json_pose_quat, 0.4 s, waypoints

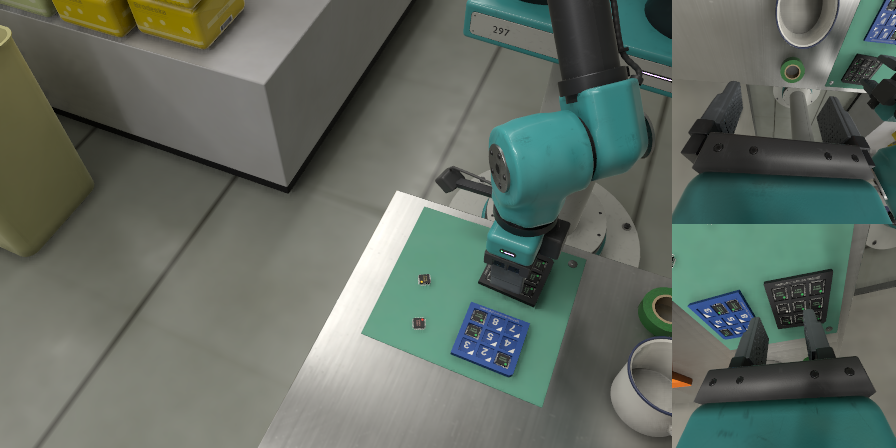R 659 57 52, 0 6 -100, -100 -3 0, 45. L 655 271 200, 0 0 -100, 0 -100 0, 94. Camera 1093 120 710, -47 -36 -81, -52 85 -8
{"right": {"position": [0.659, 0.057, 0.052], "rotation": [0.021, -0.716, 0.698, 0.021], "gripper": 0.045}, "left": {"position": [0.655, 0.271, 0.200], "rotation": [0.001, 1.000, 0.000, 0.001], "gripper": 0.094}}

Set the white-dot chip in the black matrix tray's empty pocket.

{"right": {"position": [0.659, 0.057, 0.094], "gripper": 0.094}}
